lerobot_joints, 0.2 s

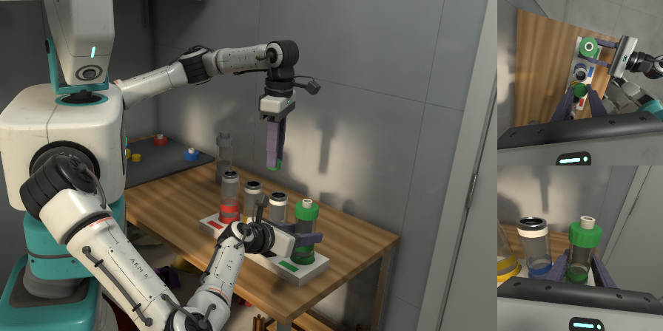R joints 43 38 -69 112 -5 -40 -118, 573 -18 947, 81 50 -31, 52 -85 0, 50. L joints 107 16 -86 73 -76 104 26, 501 66 1113, -1 0 -100, -57 -83 0, 33. Torso joints 381. Camera 187 -981 1547, 21 90 -38, 98 -22 4
{"right_j1.pos": 42.9, "right_j2.pos": 37.8, "right_j3.pos": -69.5, "right_j4.pos": 112.3, "right_j5.pos": -5.1, "right_j6.pos": -40.3, "right_j7.pos": -117.6, "right_grip.pos": 39, "left_j1.pos": 107.4, "left_j2.pos": 15.8, "left_j3.pos": -85.6, "left_j4.pos": 73.4, "left_j5.pos": -76.0, "left_j6.pos": 103.6, "left_j7.pos": 25.5, "left_grip.pos": 26, "t1.pos": 381.2}

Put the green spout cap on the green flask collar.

{"right_j1.pos": 42.9, "right_j2.pos": 37.9, "right_j3.pos": -69.5, "right_j4.pos": 112.3, "right_j5.pos": -5.1, "right_j6.pos": -40.3, "right_j7.pos": -117.6, "right_grip.pos": 30, "left_j1.pos": 107.1, "left_j2.pos": 4.8, "left_j3.pos": -86.5, "left_j4.pos": 57.4, "left_j5.pos": -78.2, "left_j6.pos": 102.8, "left_j7.pos": 19.8, "left_grip.pos": 17, "t1.pos": 381.2}
